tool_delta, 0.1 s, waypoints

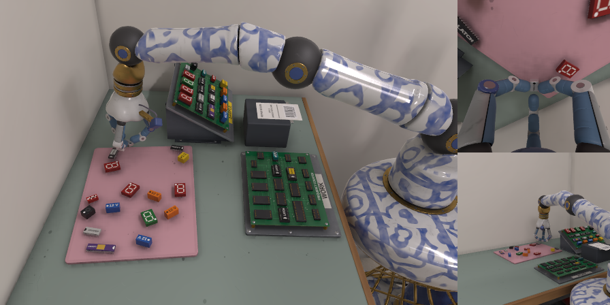R -213 554 705, -14 99 4, -92 -11 -38, 16, tips 0 -15 134, 13 9 131, -16 9 133. Base. Camera 594, 4 63 78, 100 -6 0

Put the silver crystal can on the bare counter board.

R500500501500500500497t500502498i498497499m500501500 B501500500
